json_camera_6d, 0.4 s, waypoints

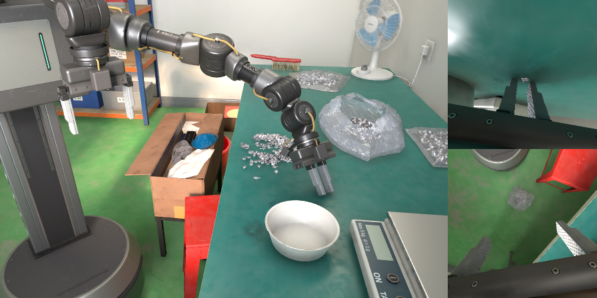R -252 -61 714, 0 87 49, 79 -30 54, 110. L 268 107 906, 31 94 -14, 88 -23 41, 18. Camera 553, 0 -87 -49
{"right": {"position": [-0.252, -0.061, 0.714], "rotation": [-0.618, -0.383, 0.686, 0.786, -0.304, 0.538], "gripper": 0.110}, "left": {"position": [0.268, 0.107, 0.906], "rotation": [-0.353, 0.255, 0.900, 0.881, -0.232, 0.411], "gripper": 0.018}}

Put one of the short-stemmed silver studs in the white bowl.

{"right": {"position": [-0.252, -0.061, 0.714], "rotation": [-0.618, -0.383, 0.686, 0.786, -0.304, 0.538], "gripper": 0.110}, "left": {"position": [0.268, 0.108, 0.907], "rotation": [-0.361, 0.256, 0.897, 0.880, -0.224, 0.418], "gripper": 0.013}}
